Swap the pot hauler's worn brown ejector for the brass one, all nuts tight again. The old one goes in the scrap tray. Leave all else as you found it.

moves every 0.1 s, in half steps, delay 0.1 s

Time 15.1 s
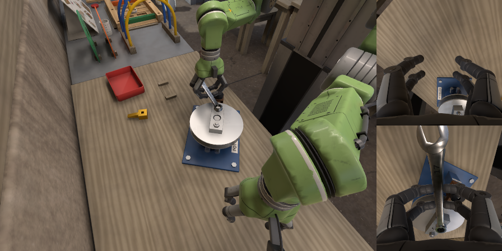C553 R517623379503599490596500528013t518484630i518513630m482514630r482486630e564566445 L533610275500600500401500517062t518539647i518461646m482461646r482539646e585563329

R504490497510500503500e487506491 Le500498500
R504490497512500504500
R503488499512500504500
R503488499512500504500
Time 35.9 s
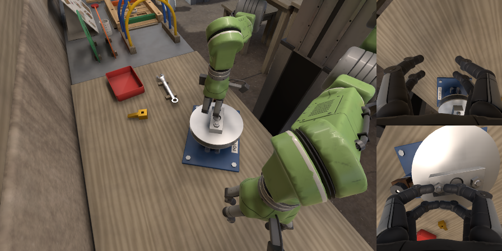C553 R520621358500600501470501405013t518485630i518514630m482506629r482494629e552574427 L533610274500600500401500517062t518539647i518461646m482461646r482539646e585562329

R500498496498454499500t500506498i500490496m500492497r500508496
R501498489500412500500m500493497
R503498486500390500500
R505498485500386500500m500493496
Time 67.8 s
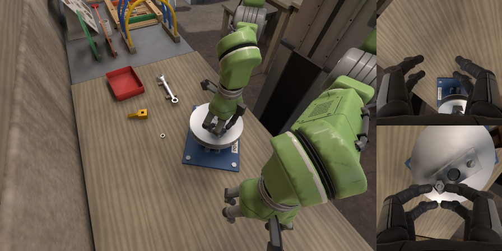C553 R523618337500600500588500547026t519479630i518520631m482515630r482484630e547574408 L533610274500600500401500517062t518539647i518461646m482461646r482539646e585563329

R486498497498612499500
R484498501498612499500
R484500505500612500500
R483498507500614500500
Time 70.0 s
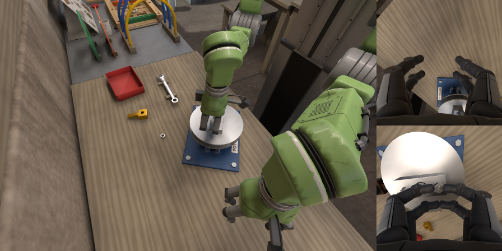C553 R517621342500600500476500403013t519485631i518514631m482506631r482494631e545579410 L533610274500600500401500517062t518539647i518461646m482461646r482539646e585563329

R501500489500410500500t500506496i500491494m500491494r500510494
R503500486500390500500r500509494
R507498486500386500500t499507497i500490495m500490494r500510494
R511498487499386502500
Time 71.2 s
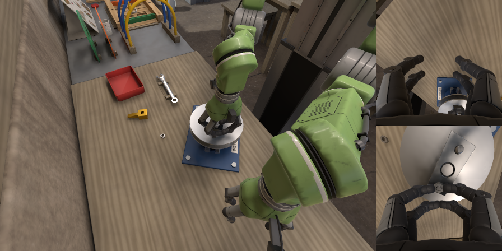C553 R524620337500600500581500559012t518486630i518514630m482506631r482495631e547575409 L533610274500600500401500517062t518539647i518461646m482461646r482539646e585563329

R512500515500386500500t500505498i500492497m500492496r500507496
R509498518500386500500t500502499i500497499m500497499r500503499
R505498516500400500500t500499500i500501500m500501500r500499500
R500494504500480500500t500499500
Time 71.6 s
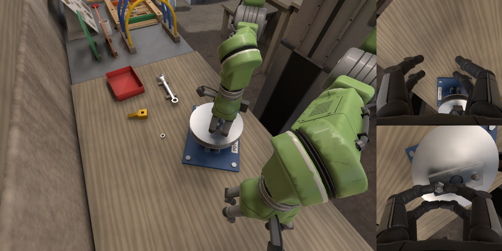C553 R525620340500600500521500598013t518486631i518514631m482506631r482494631e549574412 L533610274500600500401500517062t518539647i518461646m482461646r482539646e585563329

R497488492500566500500t500498499i500501499m500502499r500498499
R494484486500608500500t500498500i500502500m500502500r500498500
R493486487500614500500t500495500i500506500m500507500r500493500
R489492490500614500500t500494500i500507500m500512500r500487500
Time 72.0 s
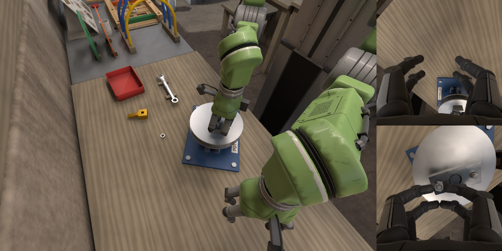C553 R524618338500600500562500579018t518483630i518516631m482509631r482492631e547574409 L533610274500600500401500517062t518539647i518461646m482461646r482539646e585563329

R486496493498612499500t500497500i500504500
R483498498499612502500i500501500
R484498501500614500500i500499500
R484498505500614500500
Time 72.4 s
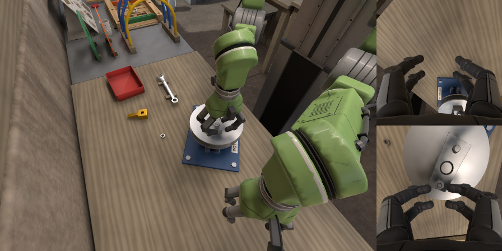C553 R521617336500600500600500496027t518479630i518521631m482520631r482480631e546575407 L533610274500600500401500517062t518539647i518461646m482461646r482539646e585563329

R485498508500614500500
R486500511500612500500
R487500513500612500500
R490504515499612502500
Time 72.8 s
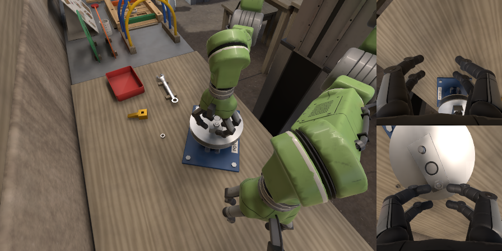C553 R518618338500600500572500431026t518479630i518521631m482520631r482479631e545576407 L533610274500600500401500517062t518539647i518461646m482461646r482539646e585563329

R495510518499614502500t500504500i500497500m500497500r500503500
R499514520500616500500t500506500i500495500m500495500r500505500
R499512520500610500500i500495500m500495500r500505500
R500506513500570500500t500503500i500495500m500495500r500505500
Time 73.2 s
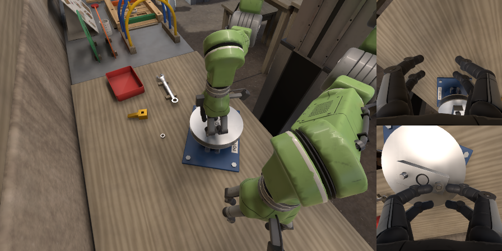C553 R517620341500600500496500400018t518484630i518517631m482517631r482483631e545578410 L533610274500600500401500517062t518539647i518461646m482461646r482539646e585563329

Rt500499500i500495500m500495500r500505500
R501500503500504500500t500497500i500499500m500495500r500505500
Rm500495500r500505500
Ri500501499m500495500r500505500
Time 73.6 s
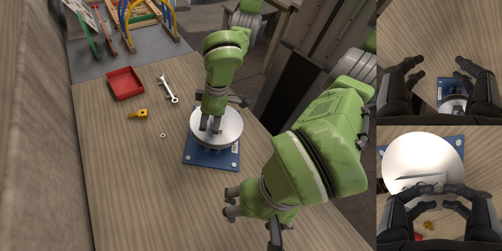C553 R517620342500600500475500403017t518482631i518515631m482511631r482489631e545579410 L533610274500600500401500517062t518539647i518461646m482461646r482539646e585563329

Rm500495500r500505500
Rm500495500r500505500
Rt500504499i500496499m500498498r500502498
Rt500507498i500492497m500495496r500505496
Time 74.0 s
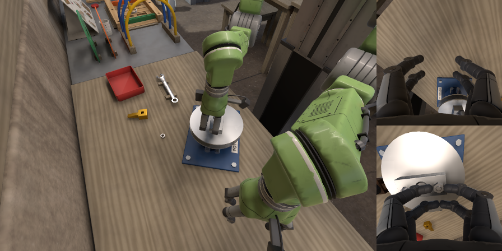C553 R517620342500600500475500403018t518482631i518516630m482507631r482493631e546579410 L533610274500600500401500517062t518539647i518461646m482461646r482539646e585563329

Rt500508497i500489495m500492494r500508494
R502498501498492499500
R500498496498454499500t500506497m500492496r500508496
R501498489500414500500i500490496
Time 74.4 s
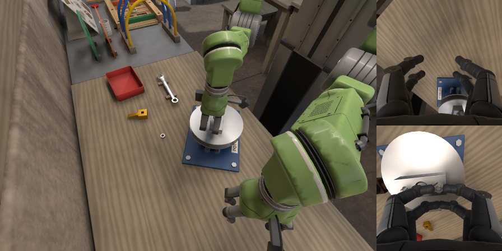C553 R517620341500600500489500401012t518485630i518514630m482506629r482494629e545578410 L533610274500600500401500517062t518539647i518461646m482461646r482539646e585563329

R504498487500394500500
R506498487500390500500
R510500489500390500500
R512500490499390502500
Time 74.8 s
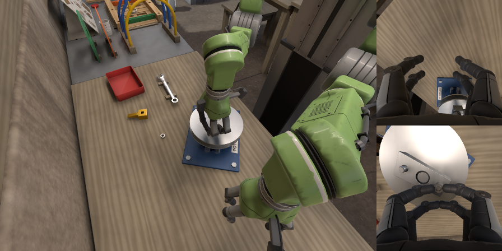C553 R518620338500600500563500422012t518485630i518513631m482506630r482494630e545577407 L533610274500600500401500517062t518539647i518461646m482461646r482539646e585563329

R514498494500390500500
R515498496500390500500
R516500499498390499500
R517500502498390499500
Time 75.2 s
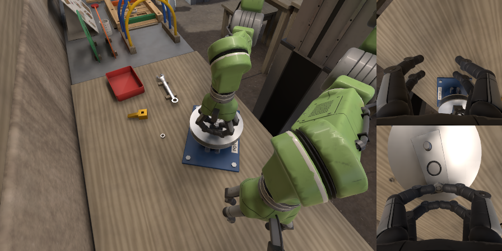C553 R521620336500600500600500492012t518486630i518513631m482506630r482494630e546576407 L533610274500600500401500517062t518539647i518461646m482461646r482539646e585563329

R517498506500390500500
R516498508500390500500
R514500512500390500500
R511500514500390500500
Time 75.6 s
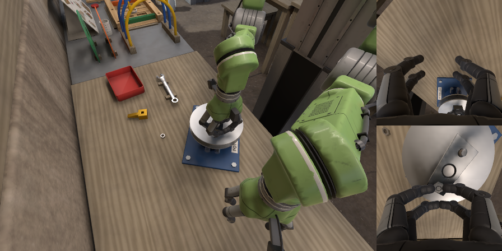C553 R524620338500600500574500567012t518486630i518513631m482506630r482494630e547575409 L533610274500600500401500517062t518539647i518461646m482461646r482539646e585563329

R510500516500390500500
R507498517500390500500
R503498517500390500500
R500500518500390500500
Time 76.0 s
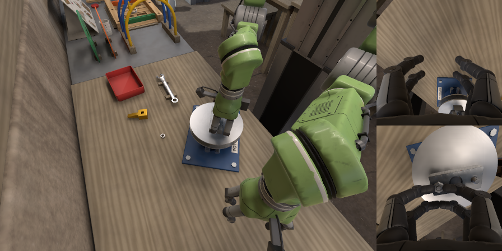C553 R526620340500600500513500599012t518486630i518514631m482506630r482494630e549574413 L533610274500600500401500517062t518539647i518461646m482461646r482539646e585563329

R495500518500390500500
R494500517500388500500t500504499i500492496m500494497r500506497
R490498515500390500500t500501500i500497499m500498499r500502499
R489498513501398498500t500499500i500501500m500501500r500499500
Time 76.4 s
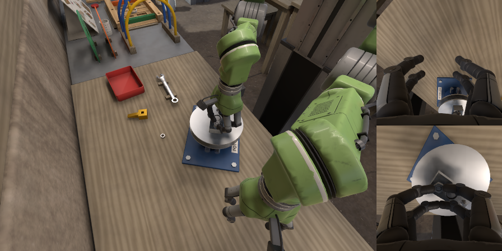C553 R524620344499600500436500577012t518485630i518514631m482506630r482494630e549572416 L533610274500600500401500517062t518539647i518461646m482461646r482539646e585563329

R494494508501442498500t500499499
R501490503500494500500t500498499i500502500m500502500r500498500
R509486496499552502500i500502500m500502500r500498500
R513486491500596500500t500495500i500506500m500508500r500492500
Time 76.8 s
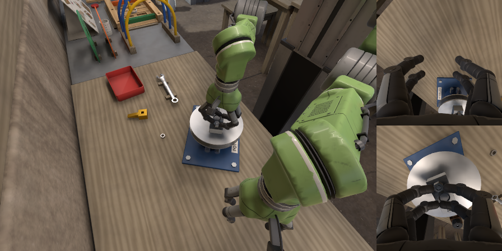C553 R523619345500600500418500557016t518483630i518515631m482508630r482492630e549571416 L533610274500600500401500517062t518539647i518461646m482461646r482539646e585563329

R511490487500614500500t500495500m500512500r500488500
R507496486500618500500t500498500
R505498485500618500500t500500501
R501498485500618500500
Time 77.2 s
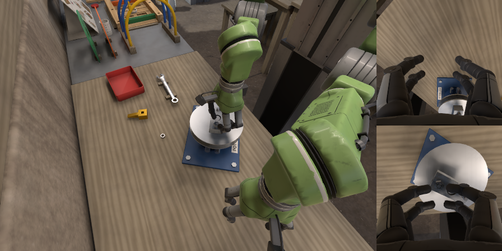C553 R525617341500600500497500600026t518479630i518521631m482519630r482481630e548573412 L533610274500600500401500517062t518539647i518461646m482461646r482539646e585563329

R496498485500620500500
R493498487500618500500
R489500490499618502500
R487500491499620502500
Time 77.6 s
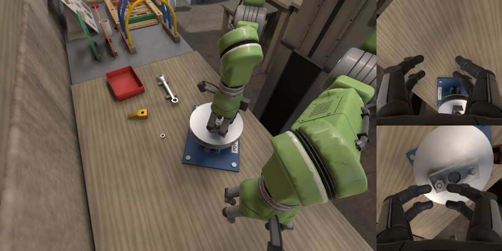C553 R524617338500600500575500566026t518479631i518521631m482520630r482480630e547574408 L533610274500600500401500517062t518539647i518461646m482461646r482539646e585563329

R485498495498620499500
R483498498498618499500
R483500503500618500500
R484498505500618500500
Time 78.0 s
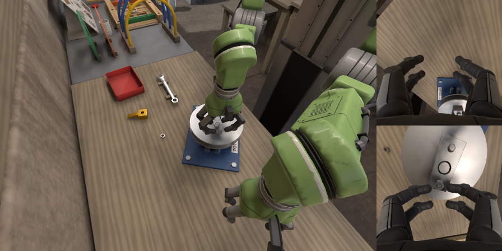C553 R521617336500600500600500495026t518479631i518521631m482520630r482480630e546575407 L533610274500600500401500517062t518539647i518461646m482461646r482539646e585563329

R486498511500618500500
R487500513500618500500
R489504517500620500500
R493510519500620500500t501505499i500497499m500498500r500502500
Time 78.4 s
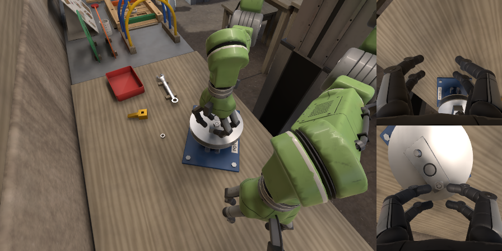C553 R518617338500600500560500420026t518479631i518521631m482520630r482480630e545577407 L533610274500600500401500517062t518539647i518461646m482461646r482539646e585563329

R496514521500618500500t501507499i500494499m500495500r500505500
R499512520500610500500t500506500
R500506513500570500500i500495500m500495500r500505500
R502502505500526500500t500497500i500495500m500495500r500505500
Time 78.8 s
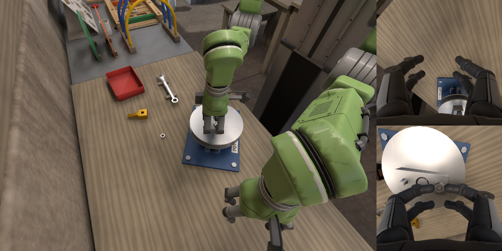C553 R517620342500600500484500401015t518486630i518516630m482516630r482484630e545579410 L533610274500600500401500517062t518539647i518461646m482461646r482539646e585563329

Ri500501500m500495500r500505500
Ri500501500m500495500r500505500
Rm500495500r500505500
Rm500495500r500505500
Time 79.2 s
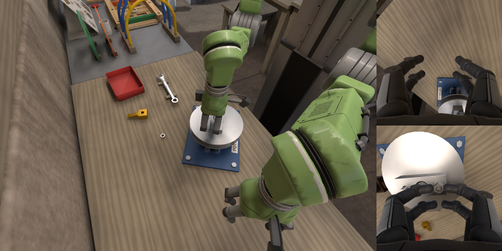C553 R517620342500600500479500402018t519483630i518516631m482510630r482490630e545579410 L533610274500600500401500517062t518539647i518461646m482461646r482539646e585563329

Rm500495500r500505500
Rt500502500i500498499m500499499r500501499
Rt500505499i500494497m500496497r500504497
R499498502t500507497i500490495m500493495r500507495
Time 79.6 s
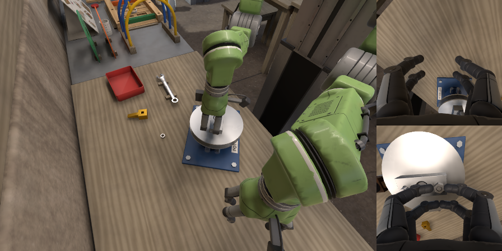C553 R517620342500600500479500402014t519485630i518515630m482506630r482493630e545579410 L533610274500600500401500517062t518539647i518461646m482461646r482539646e585563329

R499498502500492500500t500506497m500492495r500508495
R500498496499456502500t500506497i500490496m500492496r500508496
R501498489499416502500t500506498
R503498486500396500500
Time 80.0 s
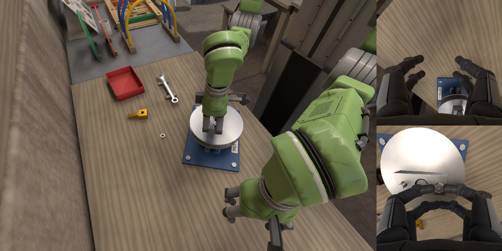C553 R517620340499600500511500401012t519486630i518514630m482506630r482494630e545578409 L533610274500600500401500517062t518539647i518461646m482461646r482539646e585563329

R506498487500392500500
R510500489500390500500
R512500490500390500500
R514500494500390500500
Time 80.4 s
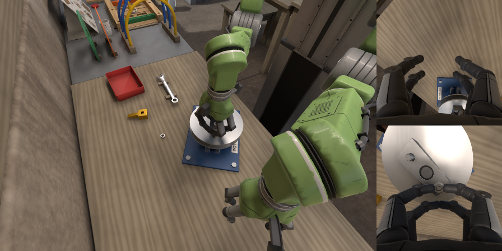C553 R519620337500600500585500447012t519486630i518514631m482506630r482494630e545577407 L533610274500600500401500517062t518539647i518461646m482461646r482539646e585563329

R515498496500392500500
R516498499500392500500
R517500502500390500500
R517500506500390500500
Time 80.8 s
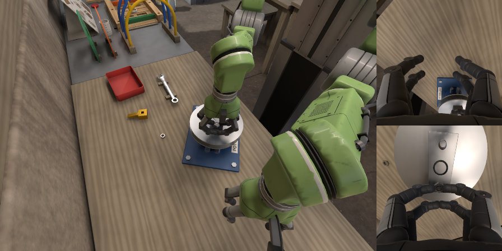C553 R522620336500600500599500515012t519486630i518514631m482506630r482494630e546576407 L533610274500600500401500517062t518539647i518461646m482461646r482539646e585563329

R516498508500392500500e505502507
R514500512500392500500e504504509
R513500513500390500500e505502512
R510500516500390500500
